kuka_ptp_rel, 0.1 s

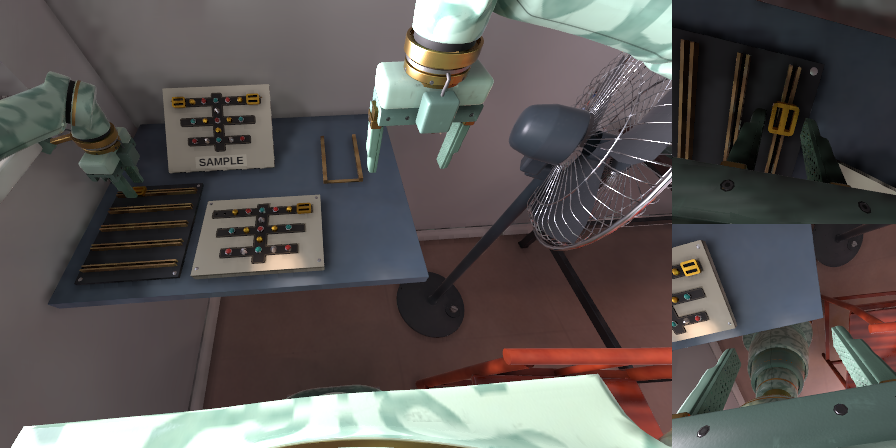R joints 104 35 -80 113 -124 125 35, 421 -127 242, 0 0 -100, 0 -100 0, 90. L joints 89 41 -98 52 -121 90 -104, 603 429 34, 1 12 -99, 100 0 1, 35. Torso joints 309. Base. Camera 148 -5 504, 55 -4 -83, -8 -100 0

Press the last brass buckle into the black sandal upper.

L: PTP_REL {A1 -0.28, A2 -0.14, A3 0.05, A4 -0.27, A5 0.06, A6 -0.30, A7 0.03}
